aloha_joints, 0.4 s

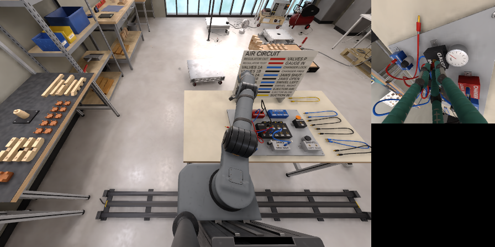R joints 15 6 83 32 -53 106 17, 557 -274 72, -46 -19 -87, 79 35 -50, 15. Torso joints 853. Base. Head 0 57. Camera 9 168 842, 54 0 -84, 0 -100 0
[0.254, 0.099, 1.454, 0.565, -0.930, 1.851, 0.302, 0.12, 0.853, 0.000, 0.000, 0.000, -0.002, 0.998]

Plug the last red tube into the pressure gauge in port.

[0.243, 0.113, 1.398, 0.616, -0.929, 1.850, 0.299, 0.00, 0.853, 0.000, 0.000, 0.000, -0.002, 0.998]
